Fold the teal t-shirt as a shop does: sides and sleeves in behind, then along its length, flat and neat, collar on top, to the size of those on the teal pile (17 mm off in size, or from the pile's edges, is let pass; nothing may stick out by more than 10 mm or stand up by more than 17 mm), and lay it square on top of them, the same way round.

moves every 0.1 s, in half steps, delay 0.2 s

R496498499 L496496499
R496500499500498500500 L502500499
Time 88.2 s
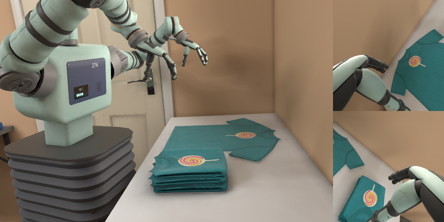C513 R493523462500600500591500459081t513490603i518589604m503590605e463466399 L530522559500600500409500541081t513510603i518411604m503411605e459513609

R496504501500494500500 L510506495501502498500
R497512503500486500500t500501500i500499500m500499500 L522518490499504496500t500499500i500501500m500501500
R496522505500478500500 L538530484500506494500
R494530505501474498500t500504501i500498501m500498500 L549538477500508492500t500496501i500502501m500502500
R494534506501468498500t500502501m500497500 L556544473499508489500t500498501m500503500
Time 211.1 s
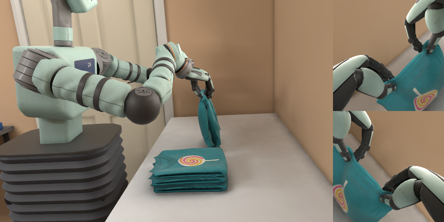C513 R528545489509598516599490508002t512533603i517547605m504549605e482532413 L531545514503596474406512533003t511466603i518451604m503450605e479534596

R476460491502498509500 L475462492502498509500
R476464491500498508500m500488495 L473464492502500509500
R474466490500500506500 L472464489500500506500
R472468487500500506500 L472466487500500506500
R471470485500498506500i500481490 L471468485500500506500
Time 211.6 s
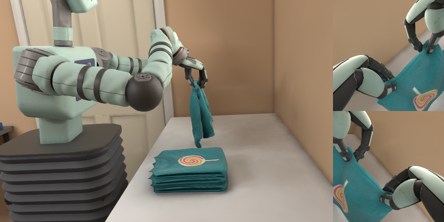C513 R522536487502599517600497508002t512533604i517547605m503549605e484524411 L525536512497597474405505532003t511466603i518451604m503450605e482524596

R468470482501498504500 L468470482501498504500
R467470479500500506500 L467472479501498504500
R465472477500500506500m501489494 L465474477500500506500
R465476477500498506500 L463476478500500506500
R465478479500498506500 L463478478501500504500e513478483
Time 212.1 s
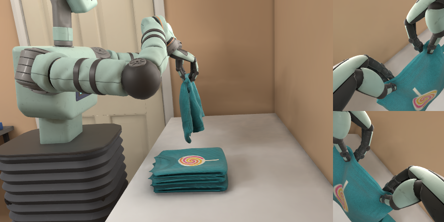C513 R513528482497598517600502509002t512533604i517546605m503549605e483515405 L516528508492596475405500531003t511466603i518451604m503450605e485515594

R465482479500500506500 L463480478501500504500e513482483
R462484480500500506500 L462484480500500506500
R462486480501500504500e489488480 L462486480500500506500
R462488480501500504500 L462486480500500506500
R463490483500500506500 L463488483501500504500
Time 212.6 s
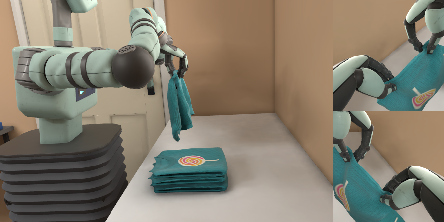C513 R504524477492598518599506509002t512533604i517546605m504548605e481509398 L506524502487596475405495530003t511466603i518452604m503450605e488508590

R467490486 L469490486501500504500
R476494489499500504500 L476494489
R485496493 L485496493
L492496498
hold
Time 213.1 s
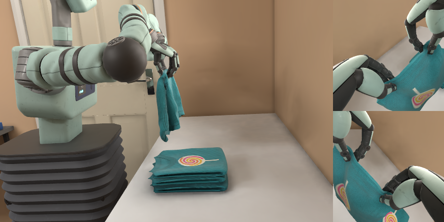C513 R496523473489598518599510509002t512533604i517546605m504548605e478505393 L499523499485596476405492530003t511466603i518452604m503450605e490503587

hold
hold
hold
hold
hold
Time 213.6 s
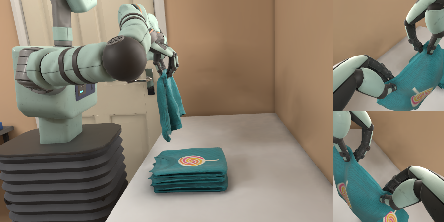C513 R496523473488598518599510509002t512533604i517546605m504548605e478504393 L499523499484596475405492530003t511466603i518452604m503450605e490503587

hold
hold
hold
hold
hold
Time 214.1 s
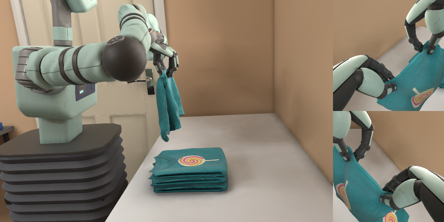C513 R496523473488598518599510509002t512533604i517546605m504548605e478504393 L499523499484596475405492530003t511466603i518452604m503450605e490503587

hold
hold
hold
hold
B500499500
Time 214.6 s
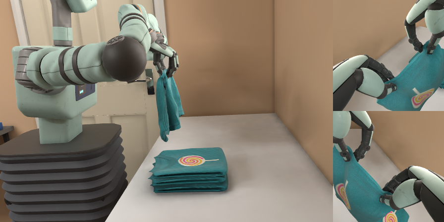C513 R496523473488598518599510509002t512533604i517546605m504548605e478504393 L499523499484596475405492530003t511466603i518452604m503450605e490503587

B497493500
B493480499
B489467499
B485456499
B482449499
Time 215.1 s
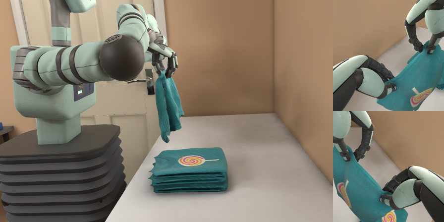C513 R494523467488598517599510509002t512533604i517546605m504548605e474504385 L496523493484595475405492530003t511466603i518452604m503450605e487503579

R494496492502498501500 B481445498
B481446498
R500498506500500500500 B483451499
B486459499
R502498509 B490470499
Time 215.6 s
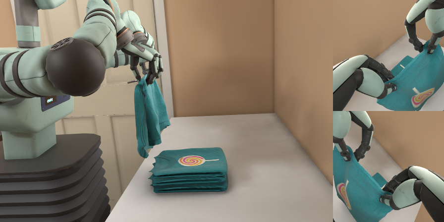C513 R480523436488598519599510510002t512533604i517546605m504548605e461505357 L483522462484596476405492531003t511466603i518452604m503450605e475503551

B495484499
hold
hold
hold
L495496496500500500500
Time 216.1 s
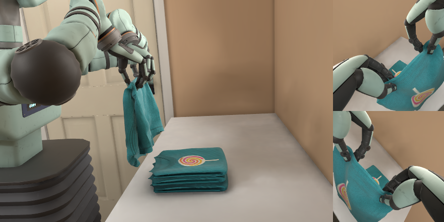C513 R477523429488598518599510509002t512533604i517546605m504548605e458505350 L480523454484596475405492531003t511466603i518452604m503450605e471503543

hold
hold
hold
hold
hold
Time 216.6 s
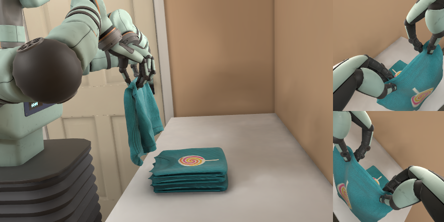C513 R477523428488598519599510509002t512533604i517546605m504548605e457505349 L479523454484596476405492531003t511466603i518452604m503450605e472503543

hold
hold
hold
hold
hold
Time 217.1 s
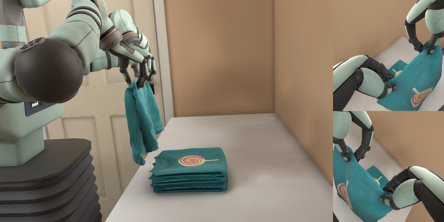C513 R477523429488598518599510509002t512533604i517546605m504548605e458505349 L480523454484596475405492531003t511466603i518452604m503450605e472503543

hold
hold
hold
hold
hold
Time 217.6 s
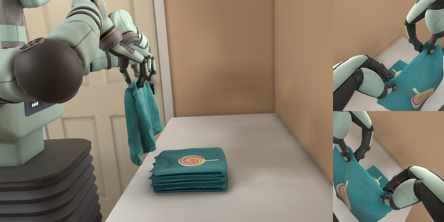C513 R477523429488598518599510509002t512533604i517546605m504548605e458505349 L480523454484596475405492531003t511466603i518452604m503450605e472503543

hold
hold
hold
hold
hold
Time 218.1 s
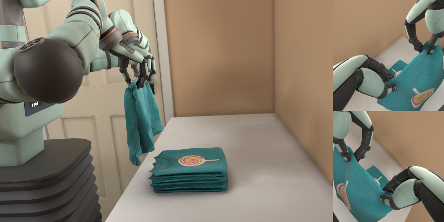C513 R477523429488598518599510509002t512533604i517546605m504548605e458505349 L480523454484596475405492531003t511466603i518452604m503450605e472503543

hold
hold
hold
hold
hold
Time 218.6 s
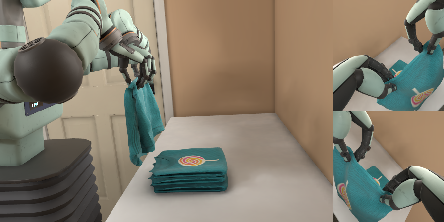C513 R477523429488598518599510509002t512533604i517546605m504548605e458505349 L480523454484596475405492531003t511466603i518452604m503450605e472503543

hold
R493498502 L493498502
R491502503 L491502503
R486506506 L486506506
R481510509500502500500 L480510511500502500500
R478514510 L479514513
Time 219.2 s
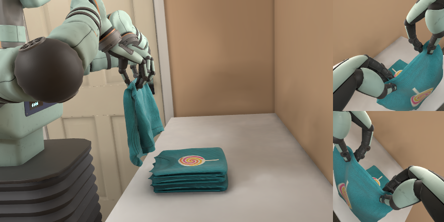C513 R475524430488598518599510509002t512533604i517546605m504548605e458505349 L478524455484596475405492531003t511466603i518452604m503450605e471503544

R480516511 L482518511500502500500
R483520509 L485520508500502500500
R488522507500502500500 L488522505500502500500
R491524503 L493526504500502500500
R493528502500502500500e501528502 L495528503
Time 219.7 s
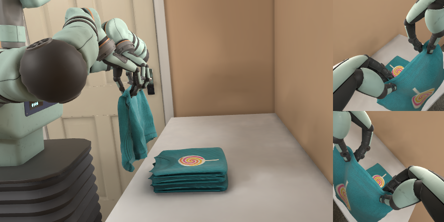C513 R471530432489598519599510507002t512533604i517546605m504548605e459506351 L474530458484596475406492533003t511466603i518452604m503450605e469507547

R495526503499502502500e503532505 L498526501500502500500
R500524500499502502500 L502524501
R511520499 L513518500501502502500
R521514498501500502500 L521514498e499530496
R526508495501500504500 L526508495501500504500
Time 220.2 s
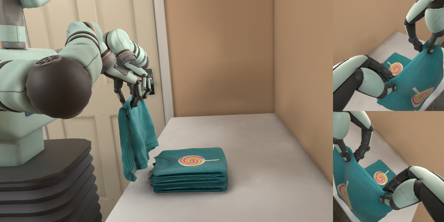C513 R472537433488598519599511506002t512533604i517546605m504548605e459513352 L475537458482595476407491535003t511466603i518452604m503450605e468514548

R528504496501502504500 L528502496
R528500496501502504500 L528500496501500504500
R528498496501500504500 L528500498501500504500
R528500496501500504500 L530500499501498504500
R528500496501500504500e500522506 L530500497
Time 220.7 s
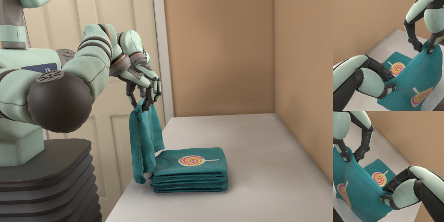C513 R480539432483597519599516506002t512533604i517546605m504548605e458517351 L483539457478595477407487535003t511466603i518452604m503450604e469518547

R528500496t505530484 L528500496499500504500
R528502496501500502500 L526500495501500504500
R526504497501500504500 L525502495501500504500
R524504497500500506500 L524506497501500504500
R524506497500500506500 L524508497501500504500
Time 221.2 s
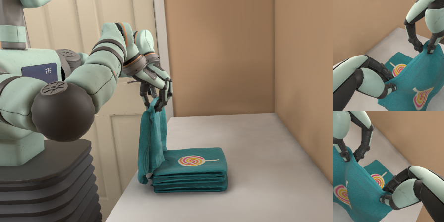C513 R488540431479596520598520506002t512532604i517546604m504548605e459521353 L492540456474594477408482534003t511466603i518452604m503450604e470519544

R524510497501500504500 L524510497500500506500i499518492e505518485
R525512495501500504500 L526512497500500506500
R525514495501500504500 L524514497501500504500
R522516496501500504500 L522516496501500504500
R522518496501500504500e498526512 L522518496501500504500
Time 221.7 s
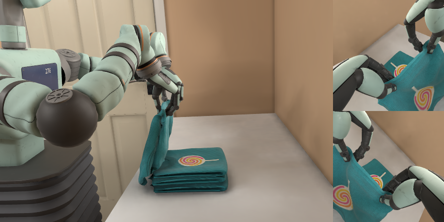C513 R496544430473594521596526506002t512532604i517546604m504548605e459525355 L499544455468592478409477534003t511466603i517452604m503450604e471523541

R520516496501502504500 L520516498501500504500
R516514496501502504500 L515514498501500504500i500518491
R509510498501500502500 L509508497
R504504499 L507504498
R502500499500500500500 L502500501500498500500
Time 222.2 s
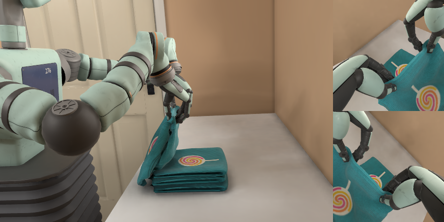C513 R501549429469593522595530506002t512532604i517546604m504548605e459529357 L504549454464591479410472535003t511466603i518452604m503450604e472525538

R498498499
hold
hold
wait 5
R500498500499500502500 L501498498
R502502499 L502500499
